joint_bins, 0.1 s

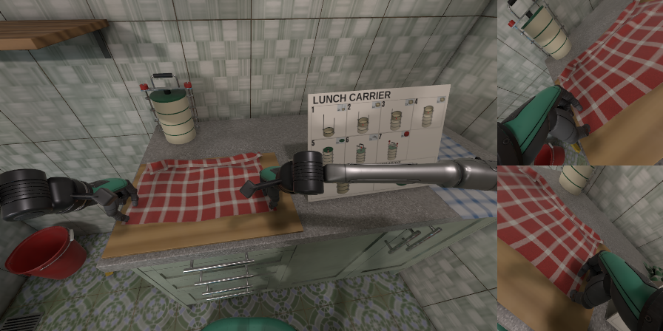R joints 88 47 -100 127 -136 67 -107, 417 -55 942, -2 -1 -100, 95 31 -2, 18, tips 15 23 125, 15 69 125, 6 43 74, -10 40 66, -21 39 60. L joints 6 110 -28 135 50 -33 65, 382 320 940, -3 -2 -100, -100 5 3, 18, tips 15 -24 124, 15 -70 125, 7 -43 74, -10 -40 66, -22 -39 59. Torso joints 303. Base. Head 0 40. Camera 114 0 1363, 72 0 -69, 0 -100 0

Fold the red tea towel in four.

127 128 127 127 127 127 128 49 128 128 128 128 128 128 128 128 128 128 128 128 128 128 128 127 125 129 128 126 127 128 49 128 128 128 128 128 128 128 128 128 128 128 128 128 128 128 128 128 128 128 128 128
